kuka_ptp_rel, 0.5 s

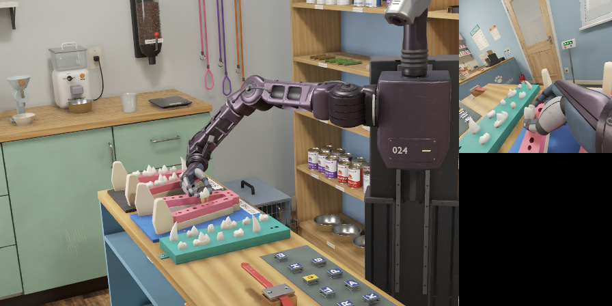R joints 81 123 -146 59 28 79 115, 72 -568 90, 55 67 -50, 77 -63 0, 15, tips 13 20 105, 13 59 105, 5 37 57, -8 34 51, -18 33 47. Torso joints 711. Base. Camera 1787 19 712, -92 -27 -27, -27 96 -5

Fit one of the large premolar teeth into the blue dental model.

PTP_REL {A1 9.38, A2 1.93, A3 -0.95, A4 -3.45, A5 -8.15, A6 -1.18, A7 3.16}
GRIP(0.4)
SET_torso({t1 2.8})
